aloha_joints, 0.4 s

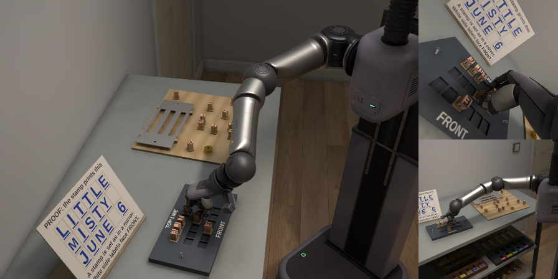R joints 87 12 77 55 -122 -86 106, 642 -97 40, 0 -3 -100, 54 -84 3, 8, tips 13 25 104, 13 54 105, 5 38 53, -8 36 47. Torso joints 788. Base. Camera 1177 583 935, -51 -61 -61, -77 64 0
[1.515, 0.206, 1.335, 0.958, -2.132, -1.509, 1.848, 0.10, 0.013, 0.025, 0.104, 0.013, 0.054, 0.105, 0.005, 0.038, 0.053, -0.008, 0.036, 0.047, 0.788, 0.000, 0.000, 0.000]

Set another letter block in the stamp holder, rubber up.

[1.603, 0.457, 1.356, 1.339, -2.125, -1.627, 1.933, 0.13, 0.012, 0.023, 0.104, 0.012, 0.056, 0.105, 0.005, 0.037, 0.059, -0.008, 0.034, 0.054, 0.786, 0.000, 0.000, 0.000]
